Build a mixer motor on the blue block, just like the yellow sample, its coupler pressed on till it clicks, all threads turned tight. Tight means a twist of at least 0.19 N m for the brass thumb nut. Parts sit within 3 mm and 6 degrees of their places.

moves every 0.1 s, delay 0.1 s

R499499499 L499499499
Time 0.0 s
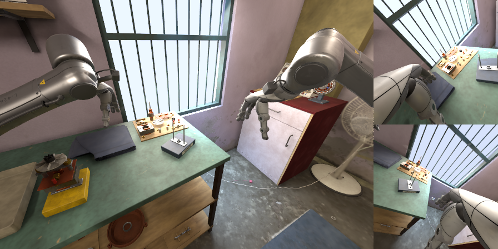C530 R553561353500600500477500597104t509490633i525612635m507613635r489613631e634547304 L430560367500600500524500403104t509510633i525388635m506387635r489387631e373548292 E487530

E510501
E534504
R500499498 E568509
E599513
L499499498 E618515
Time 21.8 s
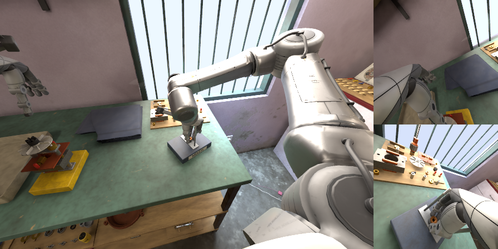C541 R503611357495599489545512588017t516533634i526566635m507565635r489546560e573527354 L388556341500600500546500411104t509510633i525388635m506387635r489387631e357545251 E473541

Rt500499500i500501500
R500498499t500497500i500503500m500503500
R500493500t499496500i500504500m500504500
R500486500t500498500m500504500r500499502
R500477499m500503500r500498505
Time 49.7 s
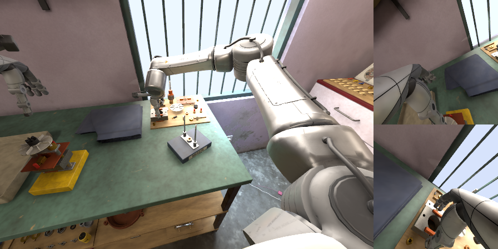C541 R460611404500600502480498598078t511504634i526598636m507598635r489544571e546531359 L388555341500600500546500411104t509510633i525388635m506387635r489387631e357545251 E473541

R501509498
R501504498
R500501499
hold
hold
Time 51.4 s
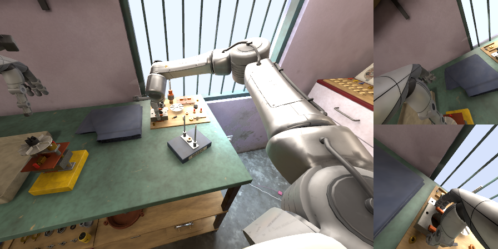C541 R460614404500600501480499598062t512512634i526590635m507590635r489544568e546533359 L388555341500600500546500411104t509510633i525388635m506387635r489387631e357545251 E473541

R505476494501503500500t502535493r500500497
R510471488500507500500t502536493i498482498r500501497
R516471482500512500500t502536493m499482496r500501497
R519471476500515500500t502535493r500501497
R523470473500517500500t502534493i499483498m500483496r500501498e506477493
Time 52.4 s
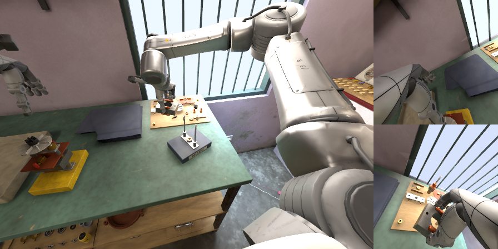C541 R476588386499600502523498597062t512511634i526589636m508589635r489546560e555514353 L388555341500600500546500411104t509510633i525388635m506387635r489387631e357545251 E473541

R525468472499519499500t501528496
R525468471499519498500t501528496
R525468471499519498500t501528496m499486497e503477489
R524469472499519499500t501527496i498487499e501468483
R524471472499519499500t501528496e502466479
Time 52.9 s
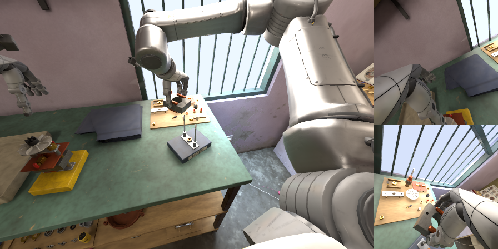C541 R489572371500600502555499584062t512510634i526589635m507589636r489546560e560504348 L388555341500600500546500411104t509510633i525388635m506387635r489387631e357545251 E473541

R522477474499517499500t502530495i499486499m499485497e501471481
R519487478499515499500t502531494i499485498m500484496e500478485
R514500484499511499500t502533494i499484498e496485490
R509514489499507499500t502533494e493495497
R504522494t502532494e491504504
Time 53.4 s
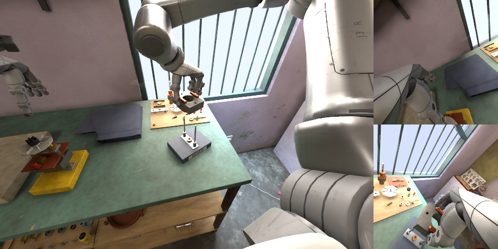C541 R500565359501600501577499564062t512511634i526589635m507589636r489546560e561489339 L388556341500600500546500411104t509510633i525388635m506387635r489387631e357545251 E473541

R502526497500501500500t502531494m499484496e491509508
R501522498500501500500t502530495i499485499
R501516499t501530495
R501509499t501529496i499486499m499485497
Rt501528496
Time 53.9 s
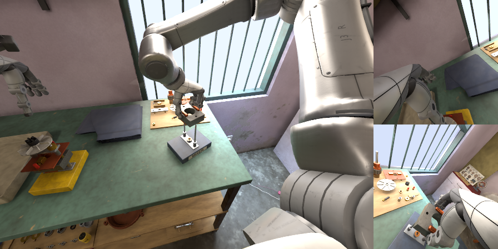C541 R501577358501600501578499562062t512511634i526589636m507589636r489546560e558493342 L388556341500600500546500411104t509510633i525388635m506387635r489387631e357545251 E473541

Rt501528496m499486497
Rt501528496i498487499
Rt501529496
Rt502529495i499486498
Rt502530495m499485496
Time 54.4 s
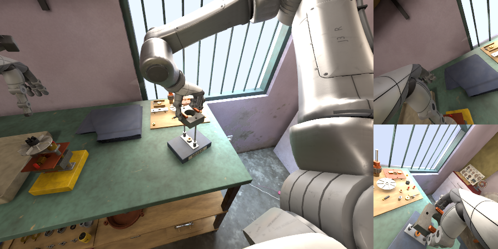C541 R501578358501600501578499562062t512511634i525589636m507589636r489546560e558493342 L388556341500600500546500411104t509510633i525388635m506387635r489387631e357545251 E473541

Rt502531495i499485498
Rt502531495
R500499499499500499500t502531495
R500499500498500498500t502531495
R501500500497501498500t501531495
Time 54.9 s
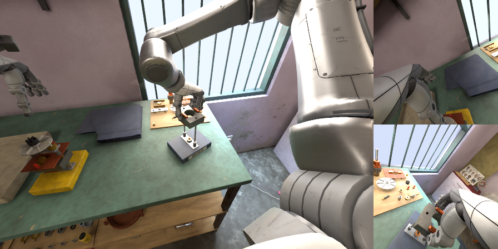C541 R501578358502600500578498562062t512511634i526589635m507589635r489546560e558494342 L388555341500600500546500411104t509510633i525388635m506387635r489387631e357545251 E473541

R501501499t501530495
R501502499t501530495
R501502499t501531495
R500502499t501531495
R500502498t501531495
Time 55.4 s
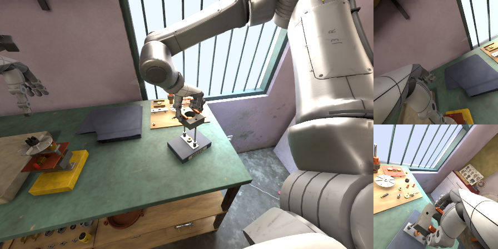C541 R501580358503600498579499562062t512511634i526589635m507589635r489546560e557495343 L388556341500600500546500411104t509510633i525388635m506387635r489387631e357545251 E473541

Rt501530495
Rt501530495
Rt501530495
Rt501530495m500485497
Rt501530495
R500502499t501530495
R500510499t501530495
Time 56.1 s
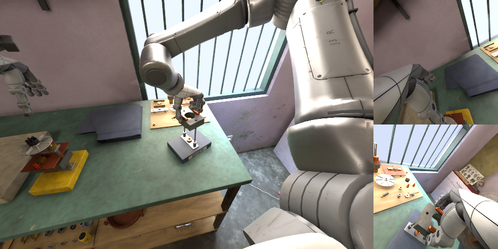C541 R501581358503600498579499562062t512511634i526589635m507589636r489546560e556495344 L388556341500600500546500411104t509510633i525388635m506387635r489387631e357545251 E473541

R501518499t501530495
R501524499t501530495
R500528499t501530495e488514509
R500528499t501529496i499486499e488515509
R500524499t501529496e488512507
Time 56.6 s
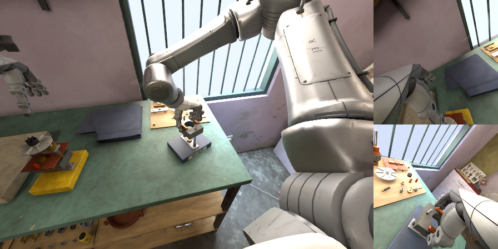C541 R501594358504600498579499562062t512511634i526589635m507589636r489546560e553500347 L388556341500600500546500411104t509510633i525388635m506387635r489387631e357545251 E473541

R501520499t501529495e490512506
R500513499500499500500t501530495
R501505499t501530495m499485496
R501500499t501531495i499485498m499484496
Rt501531495
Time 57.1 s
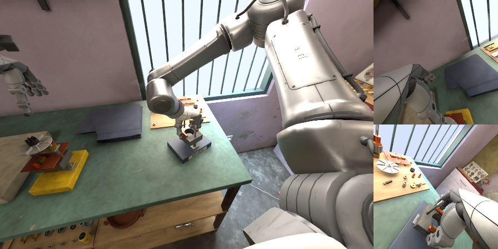C541 R501603358504600498578499562062t512511634i526589635m507589635r489546560e549505350 L388555341500600500546500411104t509510633i525388635m506387635r489387631e357545251 E473541

Rt501531495
Rt501531494
Rt501531495
R500499499t500516499i499493500m500492499
R500499499500501500500t500500501i500500501m500499500
Rt500499500i500501500m500501500
R500499499500500500500
Rt500500499i500501500m500501500
Rt500499500i500501500
Rt499496500i500504500m500504500r500500501
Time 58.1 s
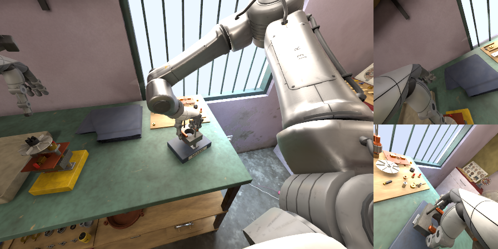C541 R501603359504600498579499562067t512508634i526592636m507591636r489546560e549505350 L388555341500600500546500411104t509510633i525388635m506387635r489387631e357545251 E473541

R501498499t499494500i500506500m500508500r500498505
R501497499t499497500m500506500r500499506
R501495499r500499506
R501490499t500501500r500499506
R501485499
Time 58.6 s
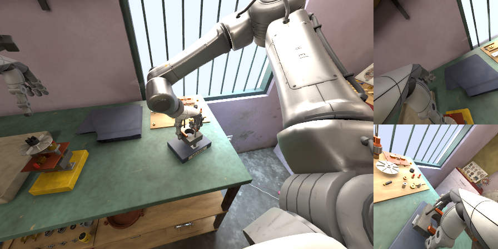C541 R501601359504600498579499562078t511504634i526597636m507598636r489545567e550505350 L388555341500600500546500411104t509510633i525388635m506387635r489387631e357545251 E473541

R501484499r500499503
R500487499
R500492499
hold
hold
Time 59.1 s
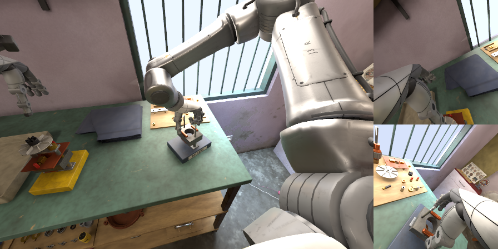C541 R501595358504600498579499562078t511504634i526598636m507598636r489543571e552502348 L388555341500600500546500411104t509510633i525388635m506387635r489387631e357545251 E473541

R501499499
hold
R501496499t501503500i499498500m500497500
R501491499t501507500i499495500m500493500
R500484500t502509500i500492499m500490499
R499477500t502510500i500490499m500489499
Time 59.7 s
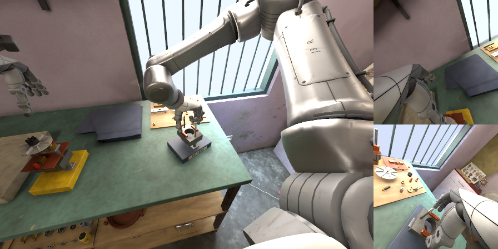C541 R501592358504600498579499562066t512510634i525592636m507591636r489543571e553500347 L388555341500600500546500411104t509510633i525388635m506387635r489387631e357545251 E473541

R494479504500499500500t502511500i500489500m500489500
R486488509500498500500t502510500i500489500m500490500
R477501516501497500500t501509500i500489500m500490500e478503503
R469512521501496501500t501509500i500489500m500489500e469509506
R465518524501496501500t501509500i500490500m500495500
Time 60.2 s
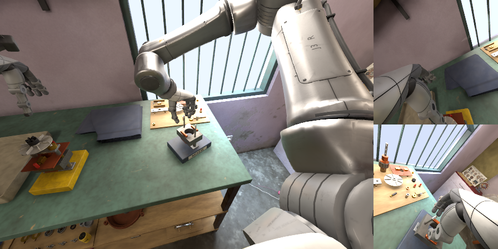C541 R493587364504600498577498564036t514524634i526577635m507576635r489543571e550498346 L388555342500600500546500411104t509510633i525388635m506387635r489387631e357545251 E473541

R464520525501496501500t501508500i500496500m500495500
R464521525502496501500t500503500i500497500m500497500
R464522525502496502500t500499500i500501500m499500500
R464522525502495502500t500506498i500495499m499497499r500500499
R464522525502495502500t500500501i500499500m500499500r500500501
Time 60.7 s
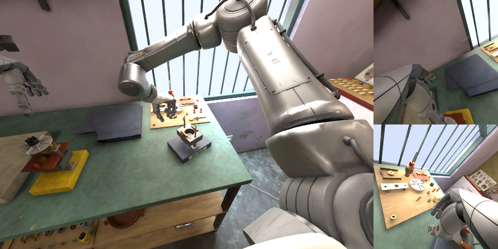C541 R472600379503600499571499570022t516532634i526569635m506570635r489543571e528511350 L388555341500600500546500411104t509510633i525388635m506387635r489387631e357545251 E473541

R466521524502496502500t500503500i500499500m500498500r500500501
R469519522502496501500t501511497i499495499m500494498r500500498
R475515517t500502500i500499500m500499500r500500499
R484509511501498502500t499497501i500502501m500502501r500500501
R493505506r500500502
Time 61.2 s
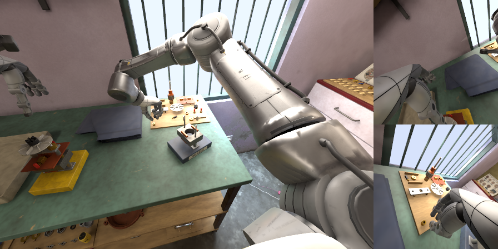C541 R457609389502600500567498574014t516536634i525566635m507567635r489543571e515521350 L388556341500600500546500411104t509510633i525388635m506387635r489387631e357545251 E473541

R498501503501499501500r500500501
R500500500
Rt500499500
hold
hold
hold
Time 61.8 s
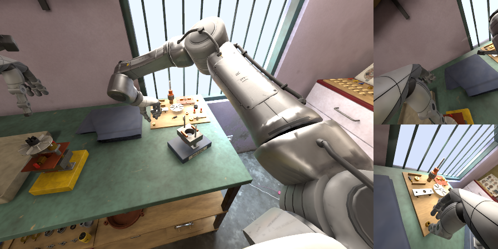C541 R456609390501600501567498575020t516533634i525568636m507569635r489543572e514522350 L388555341500600500546500411104t509510633i525388635m506387635r489387631e357545251 E473541

hold
R501504499
R502509499
R502514499
R502516499
R501514500
R501510500501500501500
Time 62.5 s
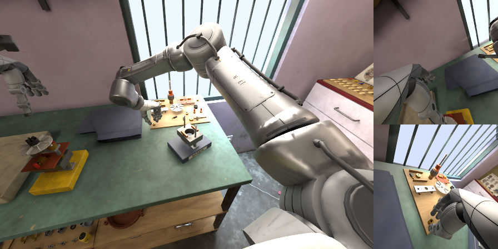C541 R456616390502600501567498575020t516533634i525568636m507569635r489543572e513526351 L388555341500600500546500411104t509510633i525388635m506387635r489387631e357545251 E473541

R501505499
R502502499
hold
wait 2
Rt501503500i500495500m500496500
Rt501505500i500494500m500495500
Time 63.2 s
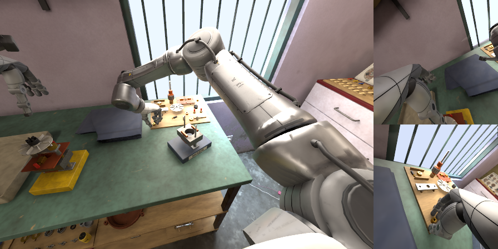C541 R456618390501600502567498575020t516533634i525568636m507569635r489543572e513527351 L388555341500600500546500411104t509510633i525388635m506387635r489387631e357545251 E473541

Ri500493500m500495500
Rt501506500i500493500m500495500
Rt501506500i500493500m500495500
Rt501506500i500494500m500494500
Rt500503499i500497499m500499499
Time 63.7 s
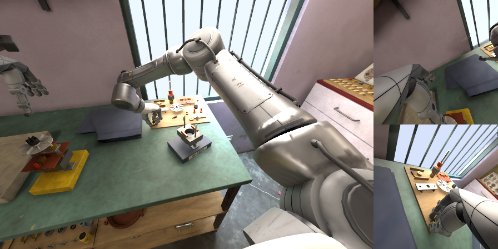C541 R456618390501600501567499575007t516537635i526559636m507561636r489543572e513527352 L388555341500600500546500411104t509510633i525388635m506387635r489387631e357545251 E473541

Rt501507497i499496498m500498498r500500499
Rt501512496i499495497m500496497r500500497
Rt502516495i499498498m500494497r500500497
R501497500t501513496i500501499r500500497
R501493500t501513496m499493497r500500497
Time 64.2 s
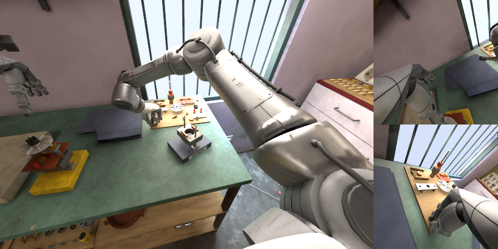C541 R456618390501600501567499575002t517538634i525552635m507561635r489543569e513527352 L388555341500600500546500411104t509510633i525388635m506387635r489387631e357545251 E473541

R502485499t501512496i501502500r500500497
R503477497500501500500t501510497i501503500m500494498r500500497
R507472495500503500500t500510497r500501497
R513471491500506500500t500509497i500502500r500501497e507482497
R522472486500511499500t500510497m499493497r500501497
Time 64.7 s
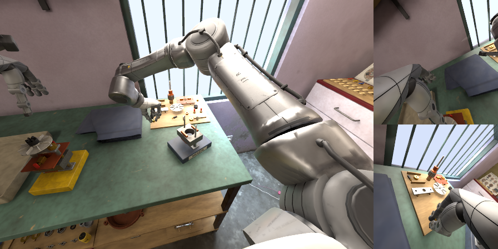C541 R458608389501600502569498572002t517539634i525552635m507561636r489544564e517519350 L388555341500600500546500411104t509510633i525388635m506387635r489387631e357545251 E473541

R529472481500515499500t500511497i500501500m499492496r500501498
R534472479500517499500t500512497m499491496r500501498
R535473478500518499500t500513496r500501499
R535473477499518499500t500513496r500501499
R535472477499518499500t500512496
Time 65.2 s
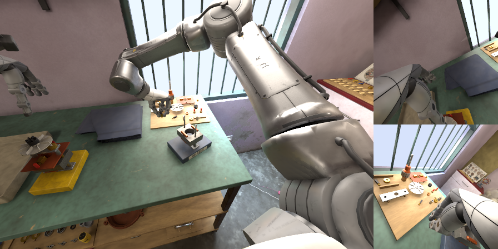C541 R474594379502600503586497550001t517540634i525552635m506561636r489546561e529508349 L388555341500600500546500411104t509510633i525388635m506387635r489387631e357545251 E473541

R536472477499518499500t500512496
R535472477499518499500t500512496e522478492
R532475479499517499500t500512496e518475488
R528478482499514499500t499512496e516482491
R521486486499511499500t499512496
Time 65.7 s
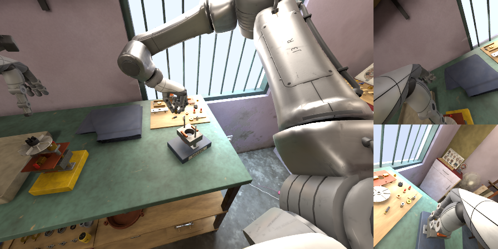C541 R491580367502600502598497522001t517540634i525552635m506561636r489546560e542497345 L388555341500600500546500411104t509510633i525388635m506387635r489387631e357545251 E473541

R515496491499508499500t499512496
R508504495t499512496
R504509497t499512496
R501508499500501499500t499512496
Rt499512496
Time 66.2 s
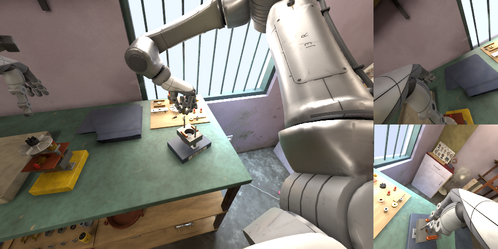C541 R496580364503600501599497513001t517540634i525552635m506561636r489546560e545497346 L388556341500600500546500411104t509510633i525388635m506387635r489387631e357545251 E473541

Rt498512496
Rt498512496
Rt498512496
R501500499t498512496m500491495
Rt498512496i501502500
Rt498512496m500491496
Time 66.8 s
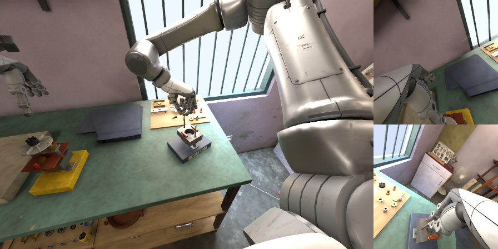C541 R496581364504600501599496512001t517540634i525552635m506561636r489546560e544498346 L388556341500600500546500411104t509510633i525388635m506387635r489387631e357545251 E473541

Rt498512496m500492496
R501499499500496500500t497512496
R501499499500489500500t497512496m500491496
R501499499499484501500t497512496
R501499499499483501500t497512496
